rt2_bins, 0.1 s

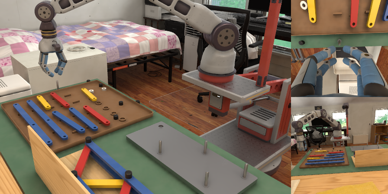R 948 -365 81, 0 1 -100, 100 -1 0, 17, tips 18 -17 147, 18 17 147, -18 16 147, -18 -16 147. Base. Camera 1381 802 508, -57 -71 -42, -78 62 1

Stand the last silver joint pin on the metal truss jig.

0 128 128 127 128 128 128 219 128 128 128 128 128 128 128 128 128 128 128 128 128 128 128
